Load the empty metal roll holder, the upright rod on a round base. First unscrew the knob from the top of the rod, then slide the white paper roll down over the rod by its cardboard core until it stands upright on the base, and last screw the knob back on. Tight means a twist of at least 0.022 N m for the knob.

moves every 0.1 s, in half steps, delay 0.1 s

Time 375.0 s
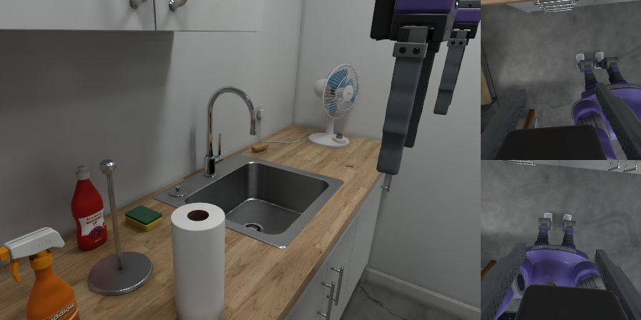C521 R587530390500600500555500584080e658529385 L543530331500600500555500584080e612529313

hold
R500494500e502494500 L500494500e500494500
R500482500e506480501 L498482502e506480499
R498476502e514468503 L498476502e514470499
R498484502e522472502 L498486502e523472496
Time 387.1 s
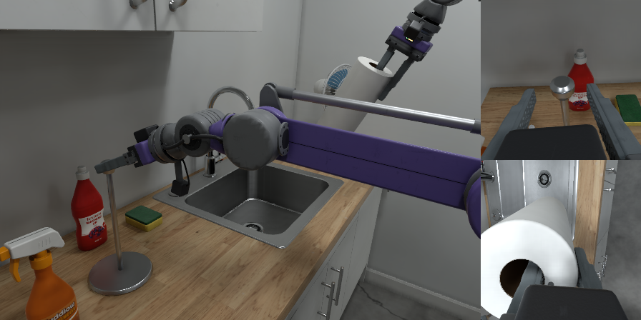C521 R582536452465590526572543445029e675523381 L440568412421542544549500587059e580543334

L477514516
L472516517500500500489
L475514514
L482510509
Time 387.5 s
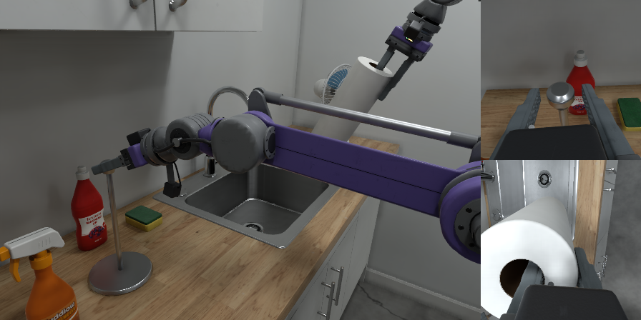C521 R582536452466590526572543445029e675523381 L434571416421542544549500587048e574549337

L491504504
hold
L500500500
L500500500500500500460
L500500500500500500460
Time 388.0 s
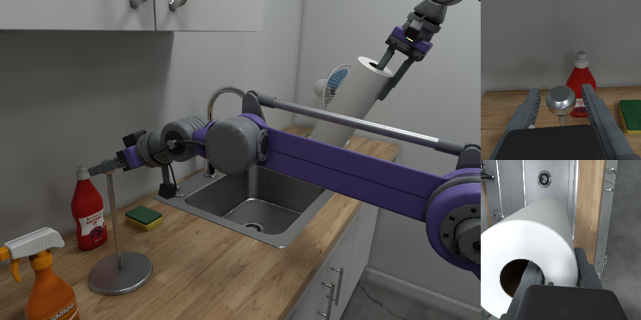C521 R582536452466590526572543445029e675523381 L433571416421542544549500587048e573551338

L500500500500500500460
L500500500500500500460
L500500500500500500468
hold
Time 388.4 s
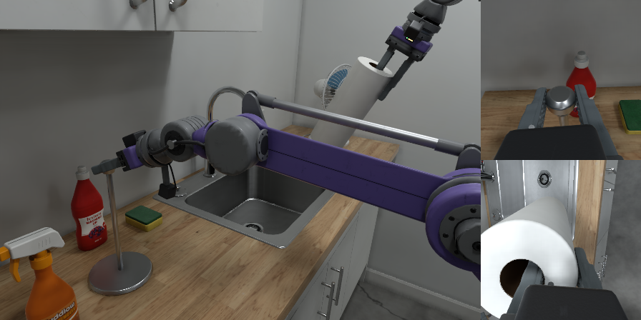C521 R582536452466590526572543445029e675523381 L433571416421542544549500587031e573551338

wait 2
L500488500
L502480500
L506476499
L515482497
R504498499502500502500 L527486495
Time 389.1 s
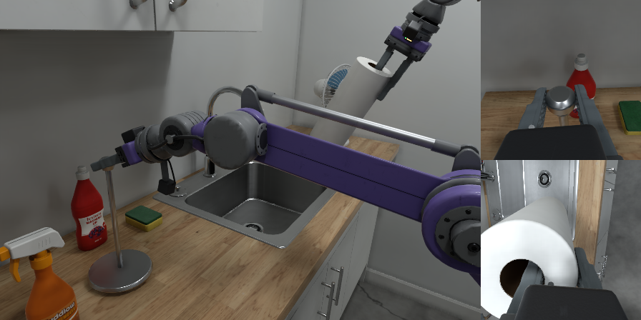C521 R582536453466590526572543445029e675523381 L433569417421543544549500587031e574550338

L540490495
L550492493
L560494493
L573496491
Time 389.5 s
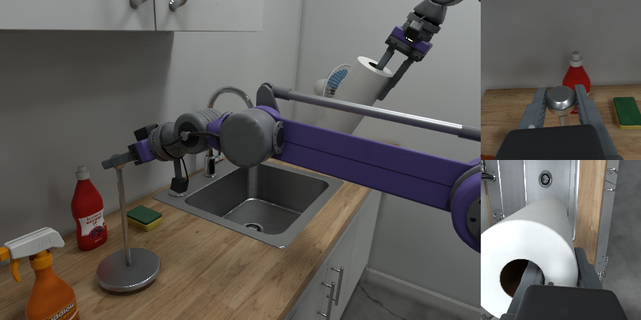C521 R582536453465590527571544446029e675523381 L442568416421542544549500587031e583541334

L585496491
L592494488
L596494489
L596496489
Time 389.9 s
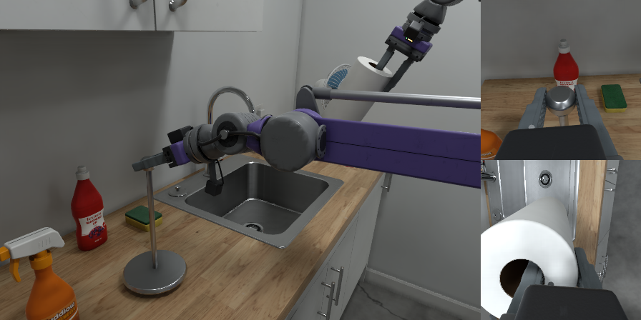C521 R582536453465590527571544446029e675523381 L460568414421542544549500587031e598531327

L595496491
L596494489
L596496489
L596496489
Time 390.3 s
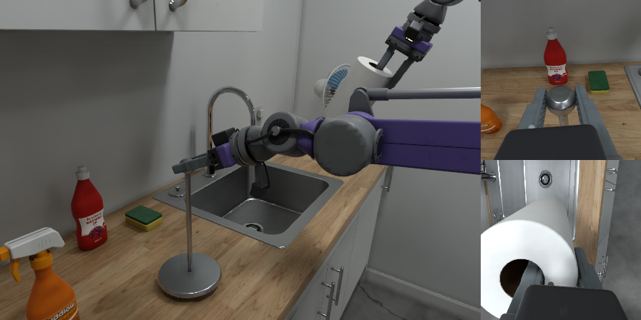C521 R582536453465590527571544446029e675523381 L480568412421542544549500587031e612525319

L595496491
L591496490
L585496491
L577496492
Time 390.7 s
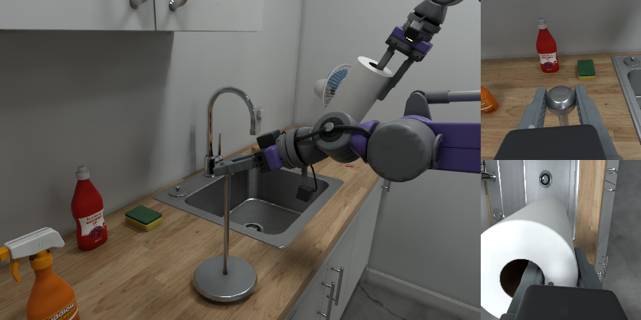C521 R582536453465590527571544446029e675523381 L500568410421543544549500587031e623523309

L566496494
L552496493
L540496495
L527504497
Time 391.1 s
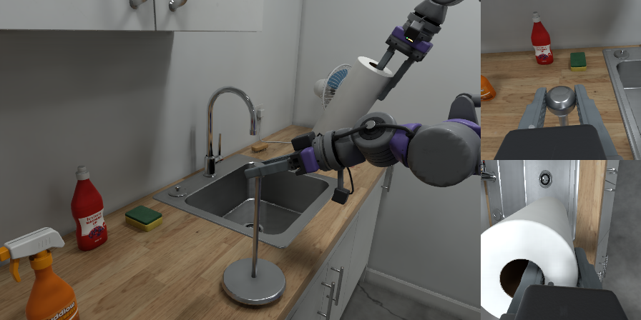C521 R582536452465590527571544446029e675523381 L513568409421543544549500587031e629523302

L517510497
L509514498
L504514499
L502508500
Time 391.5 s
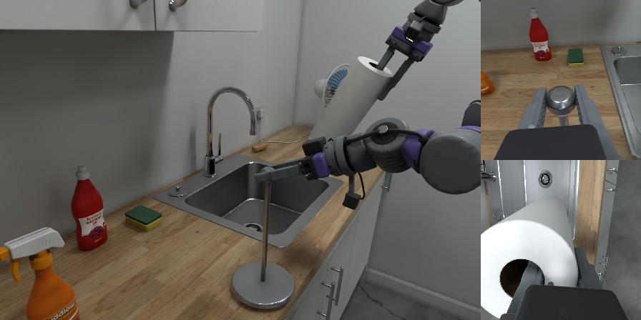C521 R582536452465590527571544446029e675523381 L516571408421543544549500587031e629523302

hold
hold
hold
L498502502500500500524
L498502502498500500500
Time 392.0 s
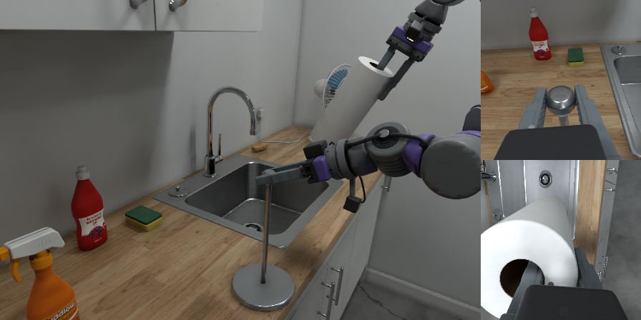C521 R582536452465590527571544446029e675523381 L516571408421542544549500587031e629523301

L498502502488506500500
L500502502475516502500
L500502500454528506500
L500502498437540509500
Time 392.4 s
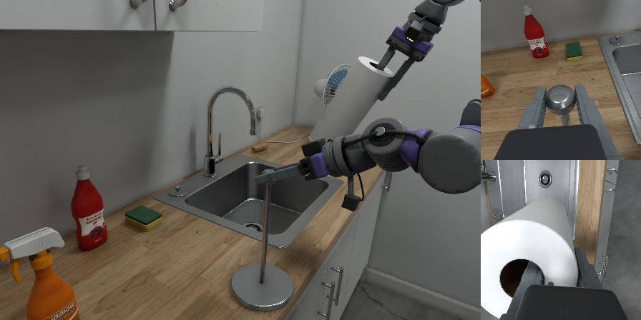C521 R582536452465590527571544446029e675523381 L516572409425549545558515580034e629523302

L502504498427550511500
L504504499425556511500
L502504498425562509500
L502504498427568509500
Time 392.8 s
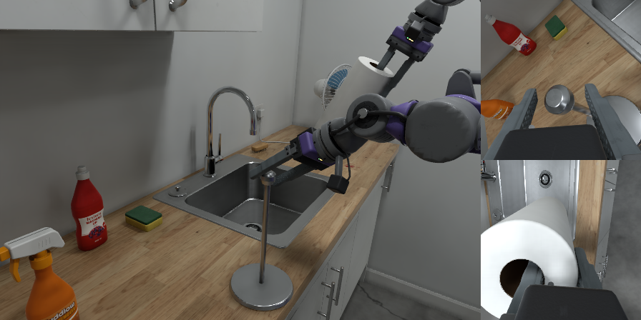C521 R582536452465590527571544446029e675523381 L517573408439568541579551532055e625523307

L504504499430576507500
L504504499432580506500
L504502499436582503500
L504502499441586501500
